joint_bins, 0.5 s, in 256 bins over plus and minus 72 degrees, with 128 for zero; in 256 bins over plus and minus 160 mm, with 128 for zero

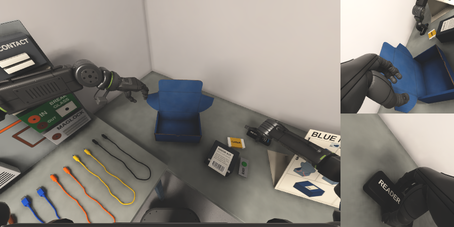R joints 33 60 -58 78 26 -57 71, 505 -499 16, -11 -13 -98, 78 -62 0, 54, tips 13 7 104, 18 73 105, 3 74 105, -10 74 102, -22 74 92. L joints 90 57 -92 109 101 -41 -27, 521 124 293, 20 -13 -97, -32 93 -18, 29, tips 12 -18 104, 18 -60 105, 3 -60 105, -11 -61 102, -23 -63 92. Torso joints 800. Base. Head 0 50. Camera 131 -1 665, 64 0 -77, 0 -100 0

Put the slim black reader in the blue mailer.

128 128 128 128 128 128 128 141 128 127 128 128 126 128 128 125 128 128 124 128 127 125 128 128 128 128 128 128 128 128 93 128 128 128 128 128 128 128 128 128 128 128 128 128 128 128 128 128 128 128 128 128
